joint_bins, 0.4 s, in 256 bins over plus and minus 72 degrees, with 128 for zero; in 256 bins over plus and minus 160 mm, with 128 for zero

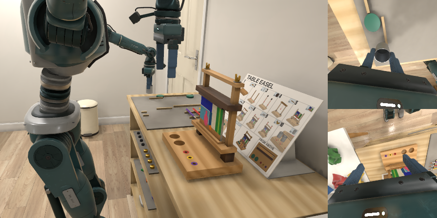R joints -11 125 25 134 122 -74 51, 303 -265 353, 0 0 -100, 0 100 0, 110. L joints 64 69 -84 62 -89 69 -32, 442 572 88, 0 0 -100, -41 -91 0, 40. Torso joints 482. Base. Camera 107 -951 483, 26 91 -33, 96 -26 4

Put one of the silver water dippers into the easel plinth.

128 128 128 128 128 128 128 255 132 139 130 169 119 135 150 70 128 128 128 128
